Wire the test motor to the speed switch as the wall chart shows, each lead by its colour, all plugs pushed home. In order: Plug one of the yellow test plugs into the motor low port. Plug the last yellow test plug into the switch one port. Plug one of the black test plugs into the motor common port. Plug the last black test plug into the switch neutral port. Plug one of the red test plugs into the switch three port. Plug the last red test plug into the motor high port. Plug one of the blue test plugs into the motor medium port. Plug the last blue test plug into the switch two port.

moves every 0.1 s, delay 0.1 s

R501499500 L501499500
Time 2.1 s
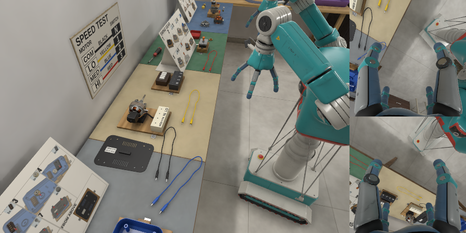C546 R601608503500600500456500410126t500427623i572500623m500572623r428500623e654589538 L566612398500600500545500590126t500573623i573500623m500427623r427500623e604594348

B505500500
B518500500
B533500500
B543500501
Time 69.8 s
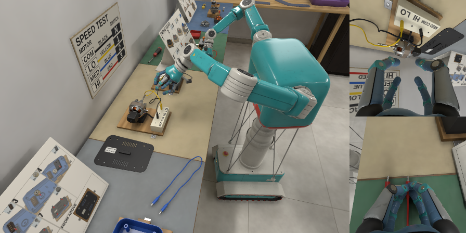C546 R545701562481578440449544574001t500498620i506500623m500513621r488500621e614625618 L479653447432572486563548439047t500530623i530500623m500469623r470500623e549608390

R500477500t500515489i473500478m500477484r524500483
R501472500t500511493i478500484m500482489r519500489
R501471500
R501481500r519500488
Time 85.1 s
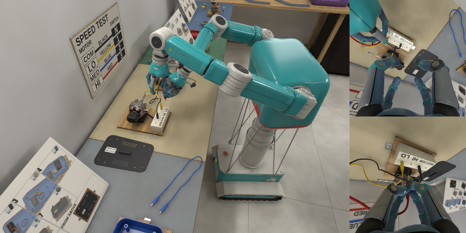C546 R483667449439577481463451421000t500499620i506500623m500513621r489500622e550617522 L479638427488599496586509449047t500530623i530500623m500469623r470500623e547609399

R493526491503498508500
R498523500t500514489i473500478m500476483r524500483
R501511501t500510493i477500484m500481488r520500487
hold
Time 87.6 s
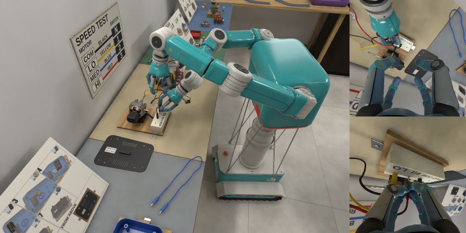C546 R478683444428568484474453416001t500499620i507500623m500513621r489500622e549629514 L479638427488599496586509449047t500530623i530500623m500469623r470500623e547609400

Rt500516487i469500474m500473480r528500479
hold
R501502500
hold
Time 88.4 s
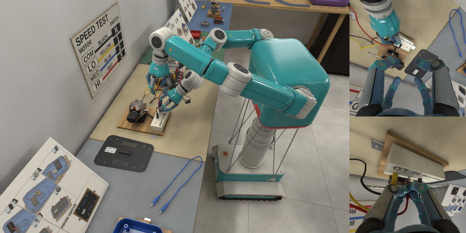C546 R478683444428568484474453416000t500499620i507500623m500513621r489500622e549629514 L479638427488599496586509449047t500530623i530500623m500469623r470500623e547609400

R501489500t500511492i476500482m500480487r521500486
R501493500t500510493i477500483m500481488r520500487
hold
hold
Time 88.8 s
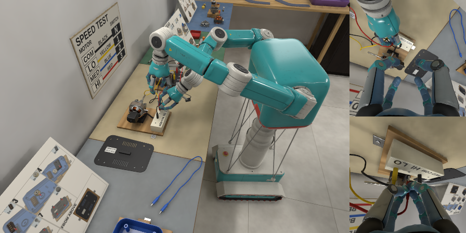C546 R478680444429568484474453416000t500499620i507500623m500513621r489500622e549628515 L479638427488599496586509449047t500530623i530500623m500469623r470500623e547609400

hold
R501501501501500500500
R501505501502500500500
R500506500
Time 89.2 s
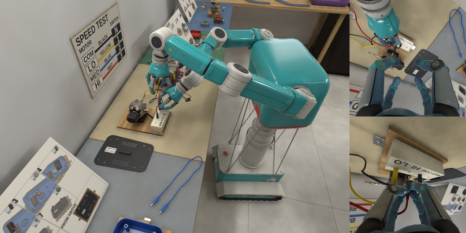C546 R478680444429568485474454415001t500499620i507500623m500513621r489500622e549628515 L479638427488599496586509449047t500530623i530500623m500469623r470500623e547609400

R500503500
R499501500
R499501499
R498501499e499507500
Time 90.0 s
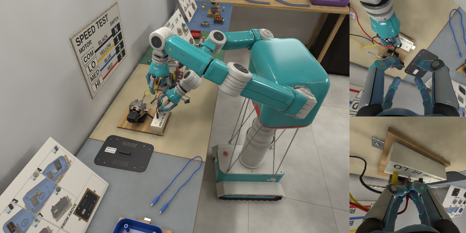C546 R477683444429569486474455415001t500499620i507500623m500513621r489500622e549632514 L479638427488599496586509449047t500530623i530500623m500469623r470500623e547609400

Rt500512491i474500480m500478485r523500484
Rt500514489i471500477m500475483r525500482
Rt500516488i469500474m500473480r528500479
hold
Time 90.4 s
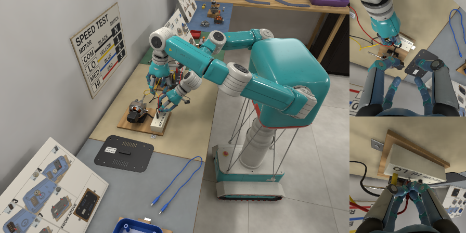C546 R477684444429569486474455415000t500499620i507500623m500513621r489500622e549632514 L479638427488599496586509449047t500530623i530500623m500469623r470500623e547609400

hold
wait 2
R501503501
R501506501
R500508501
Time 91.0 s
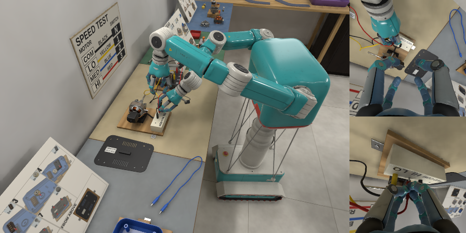C546 R477684444429569485474455415000t500500620i507500623m500513621r489500622e549633514 L479638427488599496586509449047t500530623i530500623m500469623r470500623e547609400

R500508500
R501510501
R500511501
hold
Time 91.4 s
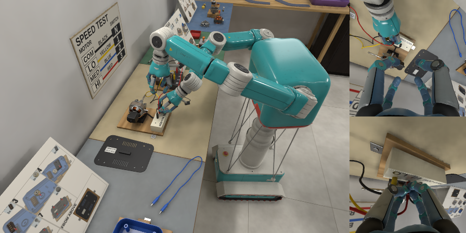C546 R478686444428568485474454415000t500500620i507500623m500513621r489500621e548634514 L479638427488599496586509449047t500530623i530500623m500469623r470500623e547609400

R500507501
hold
hold
R501504501t500512490i473500478m500476483r524500482 L501508482497508500500
R501502501t500496498i491500491m500491493r509500493 L502518464493517501500
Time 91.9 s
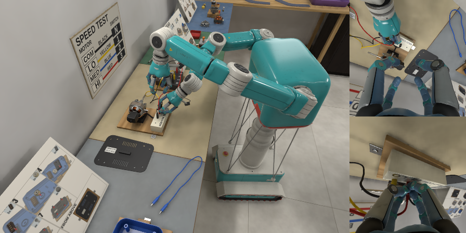C546 R478687444428568485474454415000t500500620i507500623m500513621r489500622e548634514 L479638427488599496586509449047t500530623i530500623m500469623r470500623e547609400

R501501500t500478503i514500499m500509500r489500500 L503522453491523501500e508504452
R501500501t500474504i523500501m500517502r481500502 L504521454489526501500
R501499501m500518503r479500503 L504520454488528500500
R501498500t500486501i518500502m500513502r481500502 L504521454487529500500
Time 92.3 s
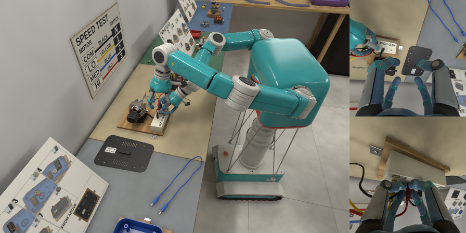C546 R478687444429569485474455415023t500483622i514500621m500519621r483500621e548634514 L479647409484598488565502424047t500530623i530500623m500469623r470500623e550611381

Rt500489501i515500502m500505501r485500501 L504521455486530499500
Rt500489501i516500502 L504520457484530498500
R501500502t500490502i516500503m500499500 L504519458484529497500e514505474
R501499502t500490502i516500503r494500501 L503519459484529495500e514503478
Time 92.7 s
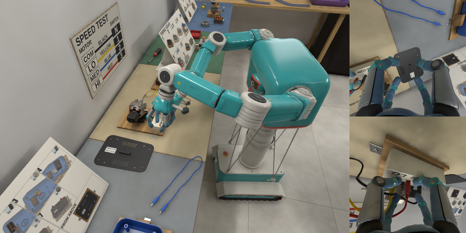C546 R478686444429569485474455415044t500474621i523500621m500531623r467500622e548634514 L481657389477594476526482405047t500530623i530500623m500469623r470500623e556615365

R504497503t500494502i509500503m500498500 L503519460483530494500
R507493504t500501500i498500500m500493498r506500499 L503518461482530494500
R511487505t500509498i489500497m500487496r514500497 L503518461481529493500
R516479504t500515495i480500492m500481492r522500493 L504518462480529491500
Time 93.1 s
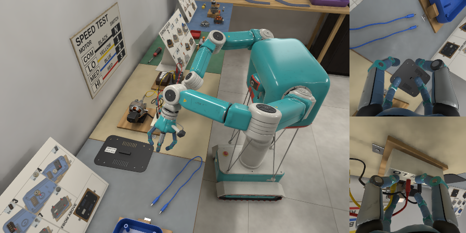C546 R480685444429569486473455415047t500468623i529500622m500529623r465500623e548632515 L481666371471589464481458411047t500530623i530500623m500469623r470500623e562618356

R524472504i484500495m500486495r516500495e502473512 L504518463480529490500
R528468508t500493503i511500504m500511504r493500503 L503520464479529489500
R524473523500503500500m500516506 L503520465478528488500
R517481538500505500500 L502521468478527488500
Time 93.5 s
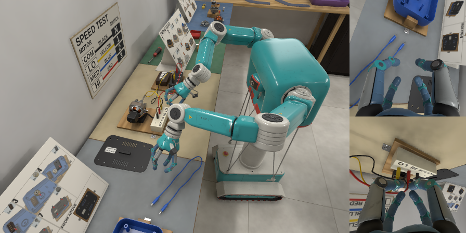C546 R489674447429569486474455415021t500480619i514500618m500515618r482500619e549621521 L482674354465581452441442444047t500530623i530500623m500469623r470500623e567621349

R510488546500506500500t500496501 L500521472478526487500
R506493545500505500500e501486537 L500523477478524486500e501506498
R503497528 L499524484485516491500e496507501
R502498510501501499500 L497523490493507496500
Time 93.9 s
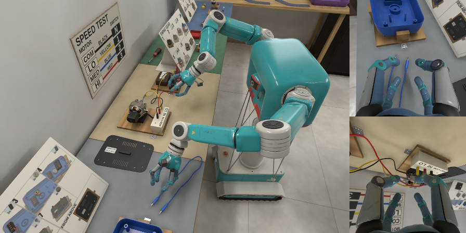C546 R494669465428568491467454417046t500470623i529500623m500529623r470500623e548614538 L482684341460570442417445492047t500530623i530500623m500469623r470500623e568624346

L498515494
hold
L501498501
hold
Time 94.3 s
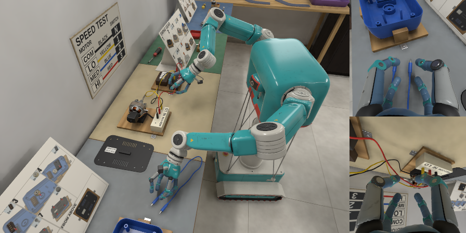C546 R494669468428569492466455417046t500470623i530500623m500529623r470500623e549613539 L481691338458568440414448501047t500530623i530500623m500469623r470500623e567627347

L500499500500501500500
hold
L498499498t500495500i494500500m500505500r506500500
L493502495500501500500
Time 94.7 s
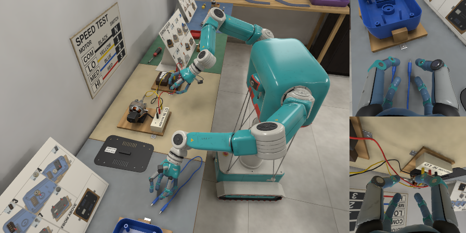C546 R494669468428569492466455417046t500470623i530500623m500529623r470500623e549613539 L481691338458568440414448501047t500530623i530500623m500469623r470500623e567627347

L491505494t500494500i494500500m500505500r506500500
L494508494500502500500t500497499i496500499m500504499r504500499
L497510495t500492497i489500496m500511496r511500496
L499510496t500499500i499500500m500502500r501500500
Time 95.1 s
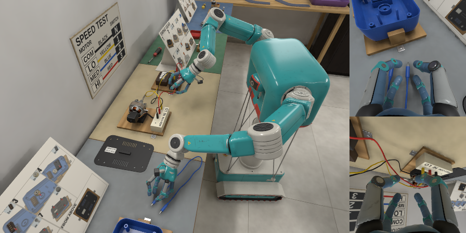C546 R494669468428569492466455417046t500470623i530500623m500529623r470500623e549613539 L477694336457568441414449503036t500524623i524500623m500475623r476500623e565629348

L499509498t500501501i502500501r498500501
L500507500
L501504500
hold
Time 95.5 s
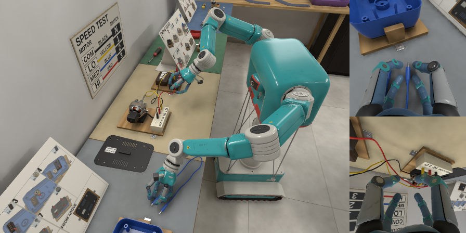C546 R494669467428569492466455417046t500470623i530500623m500529623r470500623e549613539 L476698335457568441414448503032t500523623i523500623m500478623r478500623e564632348

hold
L502502501t500496500i495500500m500503501r503500501
L502503502t500495500m500504501r504500501
L502503501t500495500i494500500m500504500r504500500
L502503500t500495500i494500500m500505500r505500500
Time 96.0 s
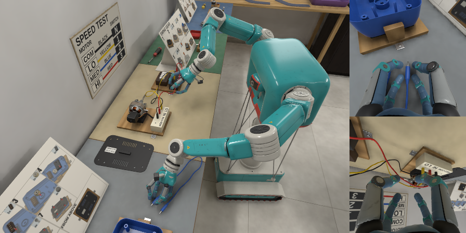C546 R494669468428569492466455417046t500470623i530500623m500529623r470500623e549613539 L477699335456568441415448503026t500520623i521500623m500480623r481500623e564632349

L501503499t500495500i494500500m500504500r505500500
L501503499t500495500i494500500m500504501
L501503499t500495500i494500500m500498501r498500501
L501504499t500495500i494500499r498500500
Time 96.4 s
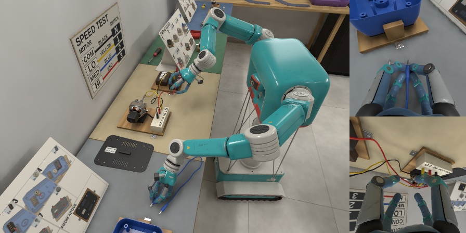C546 R494669468428569492466455417046t500470623i530500623m500529623r470500623e549613539 L477699336456568441415448503016t500514623i514500624m500485623r486500623e564632349

Lt500495500i494500499m500497500
Lt500495500i494500500
Lt500495500i495500500
Lt500494500i495500500
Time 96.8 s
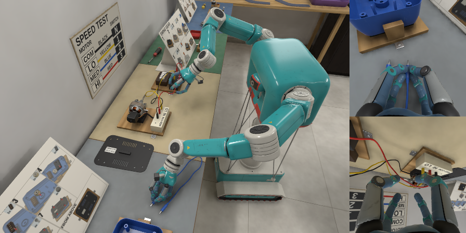C546 R494669468428569492466455417046t500470623i530500623m500529623r470500623e549613539 L477699336456568441415448503010t500509624i508500623m500485622r485500622e564632349

Lt500496497i494500496m500503499r503500499
Lt500490492i484500489m500513493r513500493
Lt500483486i474500479m500523485r524500485
Lt500479484i470500474m500528480r528500480
